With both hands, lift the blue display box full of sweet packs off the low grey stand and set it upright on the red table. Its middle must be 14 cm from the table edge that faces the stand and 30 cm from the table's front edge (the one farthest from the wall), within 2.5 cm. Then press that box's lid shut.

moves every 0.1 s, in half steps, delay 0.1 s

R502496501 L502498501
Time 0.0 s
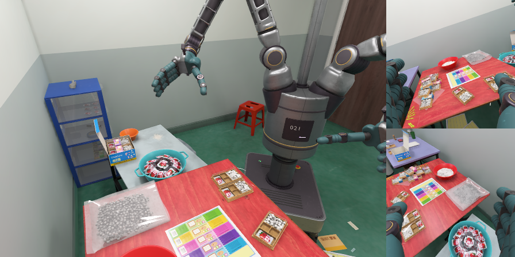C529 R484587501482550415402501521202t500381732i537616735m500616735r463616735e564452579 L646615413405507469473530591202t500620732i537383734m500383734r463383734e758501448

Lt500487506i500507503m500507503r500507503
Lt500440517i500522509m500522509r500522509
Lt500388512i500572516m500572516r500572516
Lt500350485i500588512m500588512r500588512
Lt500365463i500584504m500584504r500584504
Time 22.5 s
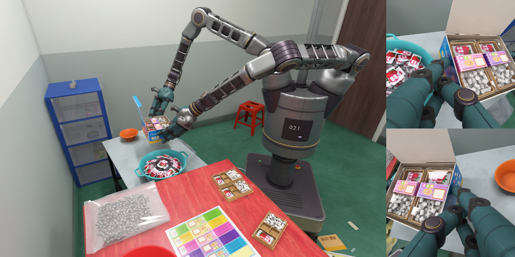C529 R436671587467571438439534572000t500532725i537515749m500552753r463515749e516510617 L458671538427567512487470594000t500465723i537487748m500446752r463485749e601546485

R556496385t500526477r500489497 L550494417t500479482i500510498m500528499r500513497
R555496387495494496500t500525478 L549492418t500481484i500510498m500532497r500511497
R555496387t500526477r500490497 L549496415t500479482i500509498m500532497r500514496
R555496384t500525478r500489497 L549496415t500477482i500507498m500533497
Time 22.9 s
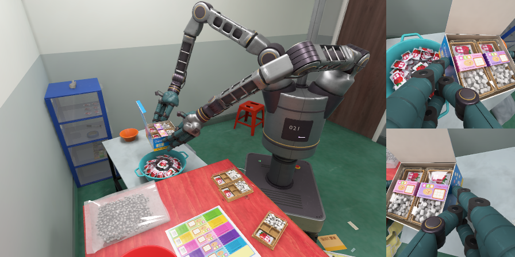C529 R446671567467572438439534572000t500532725i537515749m500552753r463515749e518504612 L469671518427568511486470594000t500468725i537486749m500443752r463484749e612545469

R555496384494494498500t500526477r500489496 L549494415t500469475m500532496r500511497
R555494387t500525478i500488496r500488496 L550494417503502503500t500472479r500511497
R555494387496494499500t500526477 L549492415t500472479
R556494385496494499500t500525478 L549494415t500479483i500509497m500531496r500512496
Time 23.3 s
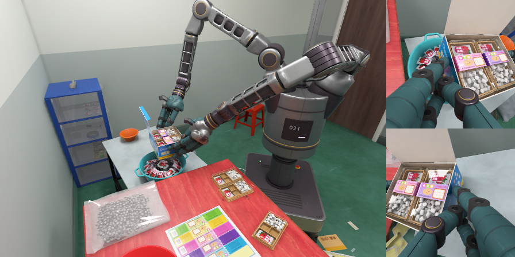C529 R457671544468571438438534571000t500532725i537513748m500552753r463514748e517501606 L481671496427568511486470594000t500463723i537484749m500446752r463484749e628544452

R556496385t500526477r500489497 L546492416t500483485m500532497r500513496
R556496385t500525478i500489497 L547494417503502500500t500486487i500510497m500534497r500514496
R556496385t500526477e477514465 L549496415503500500500t500482483
R556494385496494499500t500525478r500489497 L549494415t500482483m500534498
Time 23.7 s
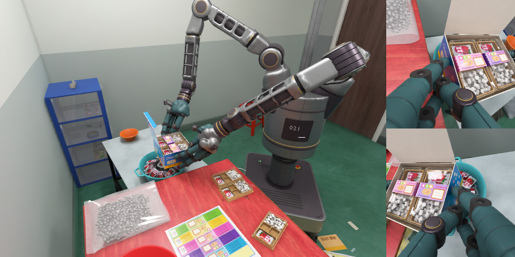C529 R466671526468571438438534571000t500532725i537514748m500552753r463514748e515500601 L490671479427568511486470594000t500462722i537485749m500445751r463484749e636542444

R558494386t500526477 L547494417503502503500t500484485m500533498r500514496
R558494386t500525478i500489498r500490497 L547494414503502503500t500482483m500532499
R558496386t500524478i500489498 L546496416t500482484m500531499
R558496386t500526477i500490498r500490498e478520434 L546494416t500480482r500514496
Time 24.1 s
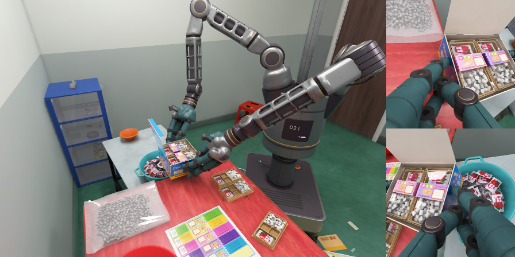C529 R476671506469571437437534570000t500532725i537514748m500552753r463514748e512500590 L500671458427568510485470594000t500464723i537485749m500446752r463485749e648541437

R556500385497496497500i500490497 L547496417t500482484m500528499
R557502391t500524478i500492498 L546500421t500479483m500532498
R550508398t500525478 L540506429t500475479m500532497
R544512414i500489497 L534514442t500481485
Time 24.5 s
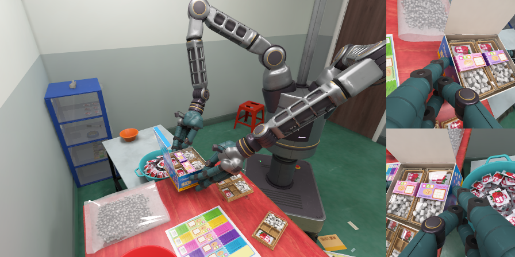C529 R486672486469571437437534570000t500532725i537516749m500552753r463516749e509503574 L510672439427568510485470594000t500466724i537486748m500444753r463485749e658540432

R536516431496496499500t500526477i500490497e479538453 L525516458t500478483m500525498
R528512445t500524478e482536469 L518514473t500480484m500530496
R522510459t500525478i500489496r500487496 L510510488502500501500t500483486m500531497
R516504469t500525477i500488496 L505506497t500482484
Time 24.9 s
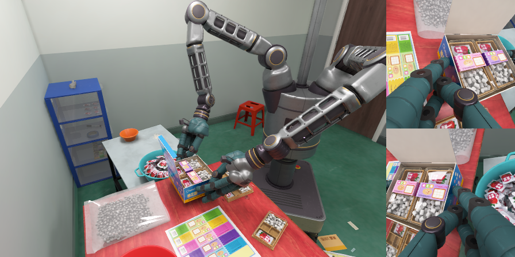C529 R492675474470571437437535569000t500532725i537516749m500552753r463516749e506508563 L517676426427568511485469594000t500463723i537486748m500445752r463485749e663543429

R511500478t500524478 Lt500478480m500532498
R509496484t500525478i500487497 Lt500483485
Rt500526477i500487497 L496494517t500479480i500508498m500531499
Rt500524478 Lt500482483
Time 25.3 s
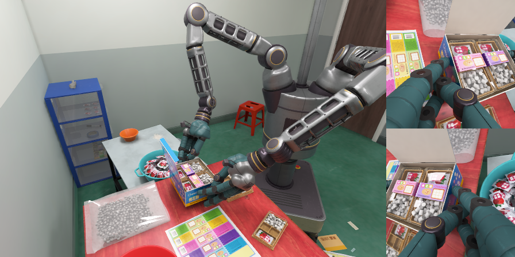C529 R494677471470571437437535569000t500532725i537515748m500552753r463515749e505509561 L518677424427568510484470594000t500463723i537486748m500445752r463485749e664544429

Rt500525478i500488497 Lt500478480m500532498
Rt500526477 Lt500482485m500530498
Rt500524478 L496496517t500481484m500529498
R506500487t500525478 L496500517t500477480m500529497r500514497
R506504487t500526477 L496504517t500483486m500530496
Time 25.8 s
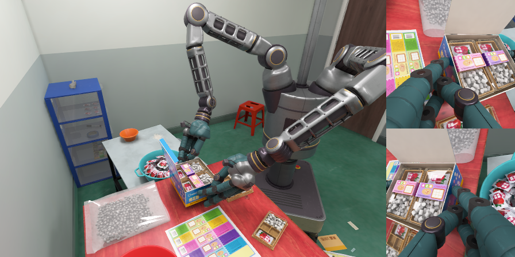C529 R494677471470571437437535569000t500532725i537514749m500552753r463514748e505509561 L518677424428568510484470594000t500464723i537485749m500445752r463485749e664544429

R506506487t500524478i500489497r500489497 L495508515t500480484m500531496
R508506488t500525478 L495508515t500481485i500509498r500514496
R508506488t500526477 L496508517t500485487m500533497r500514496
R508508488t500524478 L496506517t500484486m500531498
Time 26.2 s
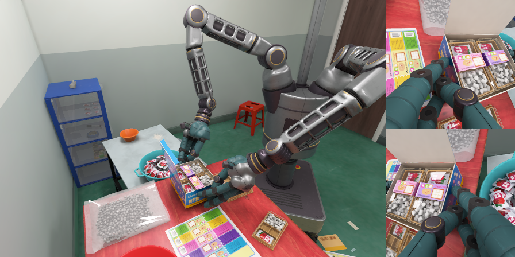C529 R494679471470571437437535569000t500532725i537514749m500552753r463514748e504512560 L518679423428568510484470594000t500462722i537485749m500446751r463485749e664545429

R506506487t500525478 L496506517t500482484m500534498r500513496
R506506487t500526477 L496506517t500485486m500533498
R505506488t500524478i500490497 L496508517m500532499r500514496
R505506488t500525478r500489498 L496508517t500482483m500531499
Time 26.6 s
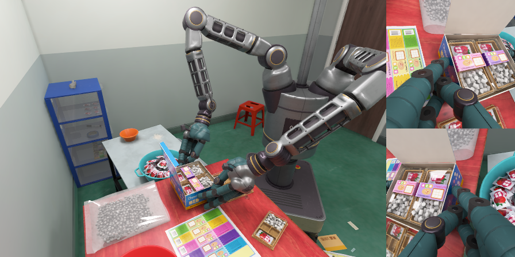C529 R494682471470571437437535569000t500532725i537514749m500552753r463514748e503514560 L518682424428568510484470594000t500463723i537485749m500445752r463485749e664548428

R506506487t500526477e490524502 L496508517t500478480
R502496501500500500500t500524478r500490498e498504499 L502496501500500500500t500480483m500528499
Rt500525478i500492498r500492498 Lm500532498
Rt500526477r500490497 Lt500482485m500532497
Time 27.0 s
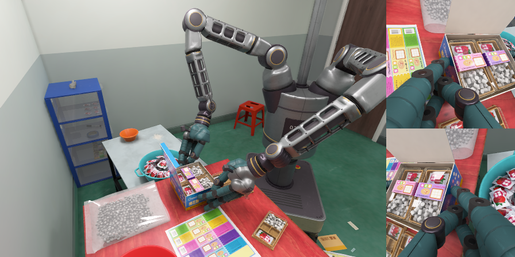C529 R494683472470572437437534569000t500532725i537511748m500552753r463511748e503515560 L518683423427568509484471594000t500465723i537487748m500443752r463487748e664550428

Rt500524478i500495499r500490497 Lt500479483r500509497
Rt500525478i500497499r500494498 Lt500479484i500503499m500531496r500508497
Rt500526477i500498500r500494498 Lt500483486i500502499m500530497r500507498
Rt500524478i500499500r500495498 Lt500482485i500501499r500506498
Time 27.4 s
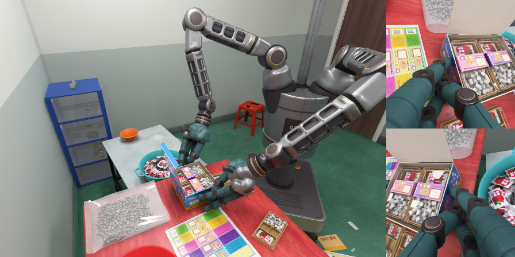C529 R493683472470572437437534570000t500532725i537510748m500552753r463509748e503514560 L518683422428568509484471594000t500464723i537490748m500446752r463490748e664549428

Rt500525478i500499500r500496498 Lt500482484i500500499m500531498
R500496503t500526477i500500499r500498499 L503494500t500485486i500501500r500505499
R496494517t500524478i500501500r500498499 L507492485t500482484m500531499
R490490539t500525478r500499500 L503480469t500485486i500500501r500504499
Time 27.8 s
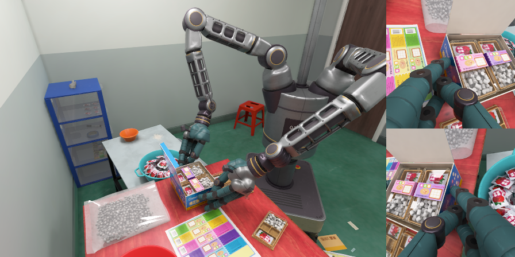C529 R493683472470572437437534569000t500532725i537511748m500552753r463510747e503514561 L518683422428568509484471594000t500463722i537488748m500446752r463490748e664549428

R485482558t500526477i500503501r500503501 L494466455t500483485i500497501m500531498r500499500
R487470565t500524478i500503501r500505502e510474559 L474444457494504500500t500480483m500529498r500494501
R491458563t500525478r500504501e517464557 L455428467484510500500t500482486m500528498r500493502
R497448556t500526477r500503501e524452549 L443418475480512499500t500480484m500529497
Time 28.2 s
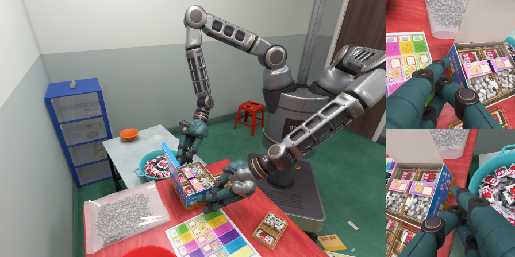C529 R491680482470571437437535569000t500532725i537513748m500552753r463512748e504511568 L516678415427568510485471595000t500465723i537487749m500446752r463491747e662545429

R501442548t500524478r500501500e530446542 L436416479477514499500t500483487m500530497r500497501
R502438544t500525478e536444538 L433412477476514498500t500481485m500531496
R503438545t500526477 L434414478476514498500t500484487m500531497
R503442542t500524478 L433410477476514500500t500481484
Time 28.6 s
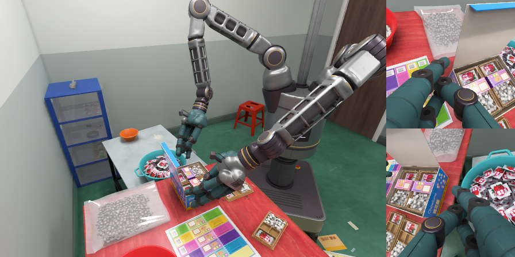C529 R491669492470571437437535569000t500532725i537515749m500552753r463514749e511499577 L504662409429570508496485599000t500463723i537486749m500446752r463485749e649535438

R504450535t500525478 L436412477476512500500t500485487m500532498
R505460525t500525477 L434414475476512500500t500482485
R502470520t500524478 L432414478474514499500m500532498
R501480511t500525478 L431422491474514499500t500482484m500531499
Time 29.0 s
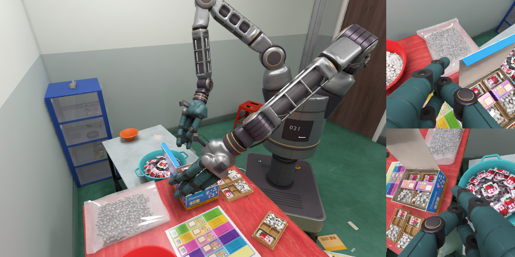C529 R491659500470571437437535569000t500532725i537515749m500552753r463514749e520487583 L488643403430571504508502600000t500463722i537486749m500445752r463485749e634529450

Rt500525477 L428430517476512500500t500484485
R502494501t500524478 L433454551477512502500t500478480m500532498
Rt500525478 L441478578476512503500t500481483
Rt500526477 L461502595477510502500t500477480m500528498
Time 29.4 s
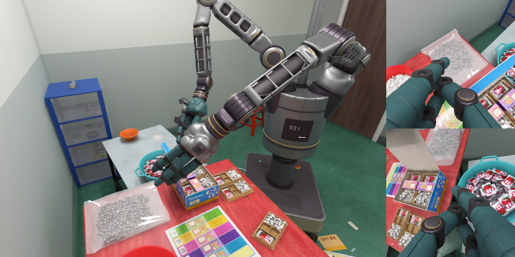C529 R491657501470571437437535569000t500532725i537515749m500552753r463514749e521486583 L475631406431572501517515597000t500464723i537486749m500444752r463485749e626528457

Rt500524478 L478514600482510503500t500482485m500529497
Rt500525478 L512512584486508501500t500481485m500530497
Rt500526477 L547500562492506501500t500484487m500532496
Rt500524478 L566486546497504500500t500482485m500531497
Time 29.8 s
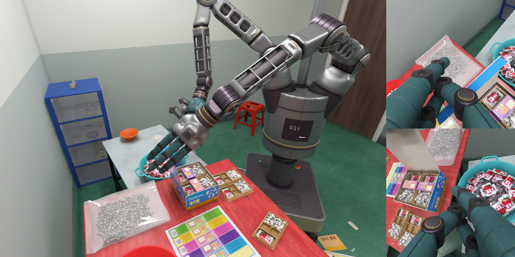C529 R491657501470571436437535569000t500532725i537515749m500552753r463514749e521486583 L470634424430572496524529593000t500463722i537486749m500446752r463485749e623519465

Rt500525478 L571486540500506497500t500485487
R502496501t500525477 L567494542500506497500t500482485m500533497
Rt500524478 L564500542500506497500t500485487m500533498
Rt500525478 L564510542500506497500
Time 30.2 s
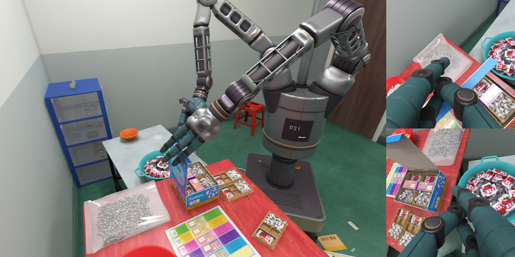C529 R491657501470571436437535569000t500532725i537515749m500552753r463514749e521486583 L483631433430571495526533591000t500463722i537486749m500446751r463485749e633506463

Rt500526477 L563514541500506497500t500485486m500532499
Rt500524478 L561522539500506497500t500478480m500531499
Rt500525478 L560528538500506497500t500484486m500531498
Rt500526477 L557536535498506499500t500482485m500528498
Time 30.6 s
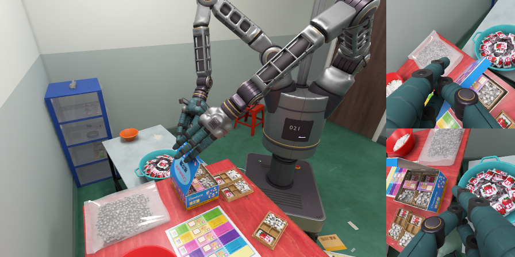C529 R491657501470571436437535569000t500532725i537515749m500552753r463514749e520486583 L496635442430571495529535589000t500464723i537486749m500443752r463485749e642500459

Rt500524478 L552544534498506499500t500477480m500532497
Rt500525478 L546550532498504499500t500482485m500529497
Rt500525477 L542552531498504499500t500480485m500531496
Rt500524478 L539556528497504497500t500484487
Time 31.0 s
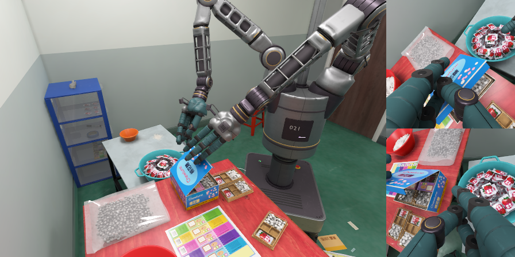C529 R491657501470571436437535569000t500532725i537515749m500552753r463514749e520486583 L505643448430571496531536588000t500463722i537486749m500445752r463485749e645502455

Rt500525478 L534560524497506497500t500482485
Rt500526477 L524556521t500485487m500533497
Rt500524478 L518552516t500483485m500534497
Rt500525478 L511538509500502500500m500531499
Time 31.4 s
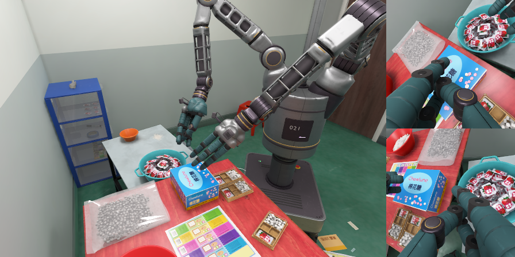C529 R491657501470571437437535569000t500532725i537515749m500552753r463514749e520486583 L512656453430572496535538586000t500462722i537486749m500446751r463485749e645509451

Rt500525477 L509530508m500534498
Rt500524478 L506514502m500533499
Rt500525478 L505504504t500485487m500532498
Rt500526477 Lt500482484
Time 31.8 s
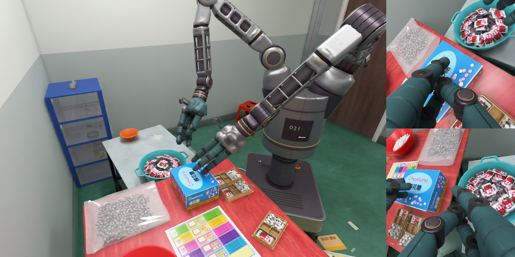C529 R491657501470571437437535569000t500532725i537515749m500552753r463514749e520486583 L513663455430572497535538586000t500463722i537486749m500444752r463485749e645515448

Rt500524478 Lt500484486m500530498
Rt500525478 Lt500481485m500530497
Rt500525477 Lt500484487
Rt500524478 Lt500481486m500531496
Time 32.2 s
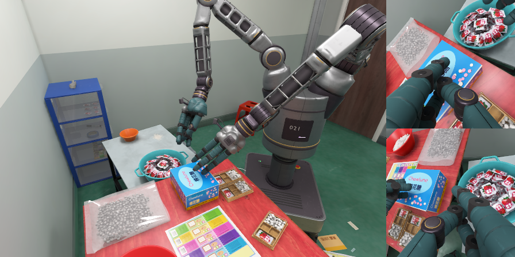C529 R491657501470571436437535569000t500532725i537515749m500552753r463514749e520486583 L513663455430572497535538586000t500463722i537486749m500445752r463485749e645514448

Rt500525478 L502494501t500485488m500531497
Rt500526477 Lt500482485
Rt500524478 Lt500486487m500533497
Rt500525478 Lm500533498
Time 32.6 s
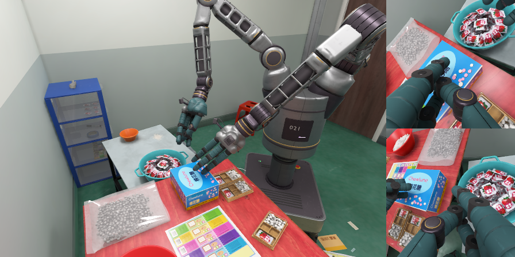C529 R491657501470571436437535569000t500532725i537515749m500552753r463514749e520486583 L513663455430572497535538586000t500462722i537486749m500445751r463485749e645514448

Rt500525477 Lt500486487
Rt500524478 L503498500
Rt500525478 L503502500t500484486m500531499
Rt500526477 L502506501
Rt500524478 L502508501
Rt500525478 L502508501t500483486m500532498
